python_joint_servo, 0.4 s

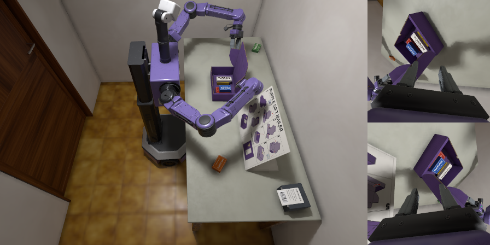R joints 114 55 78 98 -22 -84 19, 510 -138 197, -1 61 -79, -69 57 45, 53. L joints 129 53 52 83 -1 -96 -4, 534 241 197, -9 -61 -79, 75 48 -45, 53. Torso joints 619. Base. Camera 122 -993 1193, 2 53 -85, 100 -5 -1
right.servo_j([1.982, 0.963, 1.356, 1.710, -0.388, -1.465, 0.326])
right.gripper.move(0.053)
left.servo_j([2.254, 0.927, 0.904, 1.441, -0.011, -1.683, -0.073])
left.gripper.move(0.053)
torso.move(0.619)
base.move(0.000, 0.000, 0.000)

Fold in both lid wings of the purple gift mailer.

right.servo_j([1.934, 0.877, 1.418, 1.642, -0.357, -1.534, 0.038])
left.servo_j([2.194, 0.871, 0.987, 1.409, 0.003, -1.743, -0.338])
